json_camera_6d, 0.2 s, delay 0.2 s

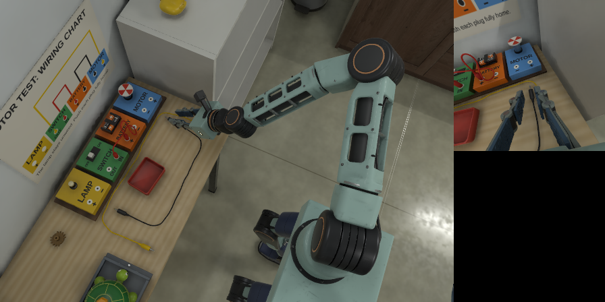R -151 -104 1189, -67 -11 74, 50 -80 33, 25. Base. Camera 1140, 5 -36 -93
{"arm": {"position": [-0.151, -0.104, 1.189], "rotation": [-0.554, -0.589, -0.588, 0.498, -0.801, 0.333], "gripper": 0.025}, "base": [0.000, 0.000, 0.000]}

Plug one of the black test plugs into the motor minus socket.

{"arm": {"position": [-0.150, -0.103, 1.192], "rotation": [-0.549, -0.600, -0.582, 0.506, -0.793, 0.340], "gripper": 0.025}, "base": [0.000, 0.000, 0.000]}
